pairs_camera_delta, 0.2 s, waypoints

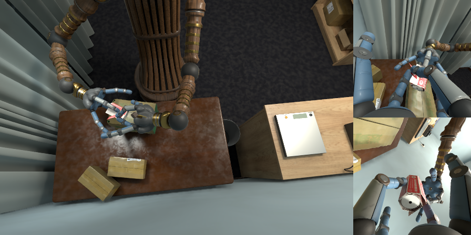R -298 -32 944, 89 46 1, 10 -17 -98, 42, tips 0 -32 178, 115 0 177, 0 30 178, -116 0 177. L -259 -2 846, -94 -5 32, -16 -80 -58, 0, tips 0 7 178, 126 0 172, 1 -9 179, -126 0 172. Camera 1267, 0 -28 -96

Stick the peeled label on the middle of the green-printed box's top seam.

R: position x=+0 y=+0 z=+0 grip=-15 thumb thumb_x=+0 thumb_y=+21 thumb_z=-11 index index_x=+0 index_y=+0 index_z=-1 middle middle_x=+0 middle_y=-27 middle_z=-14 ring ring_x=+0 ring_y=+0 ring_z=+0 | L: position x=+0 y=+1 z=+1 thumb thumb_x=+0 thumb_y=-3 thumb_z=-2 index index_x=+0 index_y=+0 index_z=+0 middle middle_x=-1 middle_y=+5 middle_z=-3 ring ring_x=+0 ring_y=+0 ring_z=+0
